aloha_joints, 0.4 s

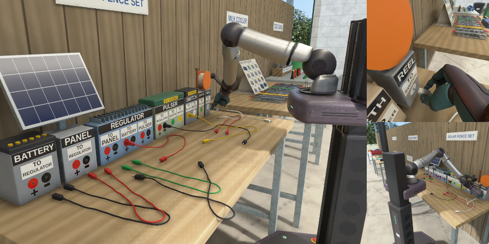R joints 13 71 -46 91 -27 -12 132, 488 -485 56, 55 -18 -82, -32 -95 0, 3, tips 16 33 124, 16 58 125, 7 45 62, -10 43 56, -22 41 51. Torso joints 743. Base. Camera 356 1156 425, 18 -94 -27, -98 -19 0
[0.222, 1.247, -0.808, 1.586, -0.475, -0.208, 2.307, 0.03, 0.016, 0.033, 0.124, 0.016, 0.058, 0.125, 0.007, 0.045, 0.062, -0.010, 0.043, 0.056, -0.022, 0.041, 0.051, 0.743, 0.000, 0.000, 0.000]

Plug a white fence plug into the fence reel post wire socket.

[0.228, 1.245, -0.799, 1.571, -0.478, -0.195, 2.306, 0.00, 0.017, 0.043, 0.121, 0.018, 0.048, 0.123, 0.007, 0.045, 0.062, -0.011, 0.043, 0.056, -0.021, 0.041, 0.052, 0.743, 0.000, 0.000, 0.000]
